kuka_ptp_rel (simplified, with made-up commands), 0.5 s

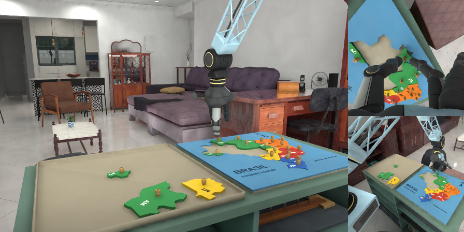R joints 24 53 4 87 -9 38 42, 773 -292 65, 3 -6 -100, 55 -83 7, 17, tips 0 -21 176, 30 124 157, 0 19 178, -30 124 158. Torso joints 536. Base. Camera 102 550 326, 73 -66 -19, -67 -74 -1

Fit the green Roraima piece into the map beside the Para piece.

PTP_REL {A1 0.61, A2 -0.05, A3 0.48, A4 0.09, A5 0.37, A6 0.06, A7 -0.62}
GRIP(21.1)
